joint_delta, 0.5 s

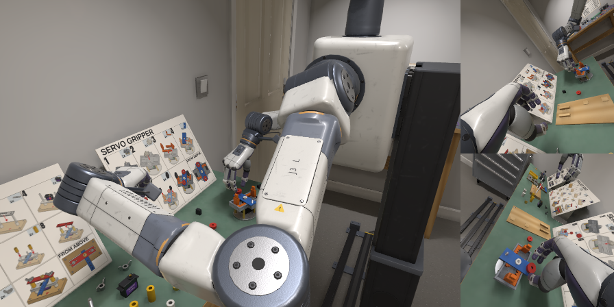R joints 39 39 -71 122 49 -58 1, 372 -14 96, 1 1 -100, 29 96 2, 27, tips 15 26 124, 24 68 125, 6 68 125, -10 42 63, -22 40 56. L joints -25 64 25 107 122 -66 -70, 409 360 222, 18 -36 -92, -40 82 -40, 40, tips 15 -19 124, 21 -74 125, 4 -74 125, -12 -75 122, -28 -77 109. Torso joints 827. Base. Camera -71 757 596, 48 -78 -39, -86 -52 -1

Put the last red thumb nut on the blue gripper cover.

R516501510519516477512501t500500500i500500500m500499500r500499503l501499504 L500500500500500500500499t500500500i500501500m500500500r500500500l500499500 B500500500
